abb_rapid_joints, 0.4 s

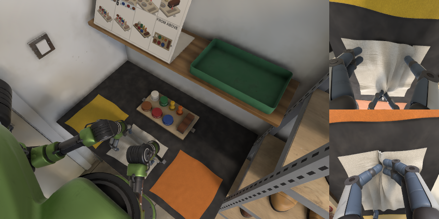R joints -34 -21 124 -22 -71 -145, 351 -83 17, -1 0 -100, -100 -1 1, 0, tips 0 -13 143, 12 6 144, -12 3 145. L joints -34 -23 129 -22 -72 -145, 339 96 32, 0 0 -100, 100 1 0, 94, tips 0 56 146, 12 -56 146, -12 -56 146. Torso joints 599. Base. Camera 131 -308 991, 43 30 -85, 59 -80 1
T_ROB_R: MoveAbsJ [-34.1,-20.7,124.3,-21.8,-70.6,-145.2], vmax, fine, tool0;
T_ROB_R: g_MoveTo 0.0;
T_ROB_R: Set_thumb [0.0,-12.7,142.8];
T_ROB_R: Set_index [11.5,5.9,144.3];
T_ROB_R: Set_middle [-11.5,2.8,145.0];
T_ROB_L: MoveAbsJ [-33.6,-23.4,128.6,-22.2,-71.9,-145.3], vmax, fine, tool0;
T_ROB_L: g_MoveTo 94.3;
T_ROB_L: Set_thumb [0.0,55.5,145.6];
T_ROB_L: Set_index [11.5,-56.0,146.3];
T_ROB_L: Set_middle [-11.5,-55.7,146.2];
Set_torso [599.1];
Set_base [0.0,0.0,0.0];

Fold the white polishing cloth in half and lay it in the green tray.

T_ROB_R: MoveAbsJ [-34.1,-20.6,124.0,-21.9,-70.5,-145.2], vmax, fine, tool0;
T_ROB_R: Set_thumb [0.0,-2.7,138.8];
T_ROB_R: Set_index [11.5,-1.0,141.1];
T_ROB_R: Set_middle [-11.5,-6.6,140.8];
T_ROB_L: MoveAbsJ [-33.4,-23.1,128.5,-22.1,-72.1,-145.6], vmax, fine, tool0;
T_ROB_L: g_MoveTo 93.8;
T_ROB_L: Set_thumb [0.0,55.8,145.4];
T_ROB_L: Set_index [11.5,-55.4,146.3];
T_ROB_L: Set_middle [-11.5,-55.3,146.2];
Set_base [0.2,0.0,0.0];
